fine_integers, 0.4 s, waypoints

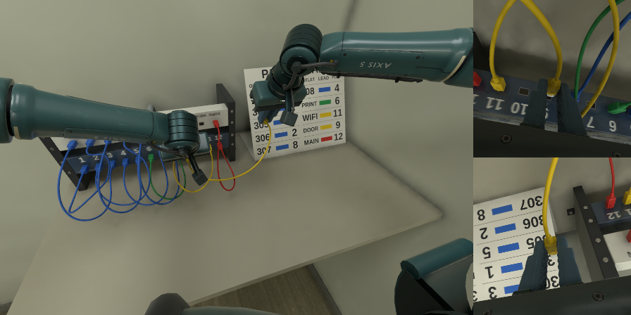R 539 -238 198, 52 0 -85, 1 100 0, 13. L 569 -22 96, 64 -1 -77, 0 100 0, 13. Base. Head -17 39. Camera 111 -25 445, 74 -23 -63, -30 -95 0
53924,-23820,19806,123,25942,8,1302,56892,-2167,9650,31,24443,-73,1306,0,0,0,-3013,6810

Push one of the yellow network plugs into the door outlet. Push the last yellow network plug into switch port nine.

53911,-23814,19819,120,25942,7,693,57187,-2205,9389,37,24436,-80,704,25,-4,0,-3007,6807
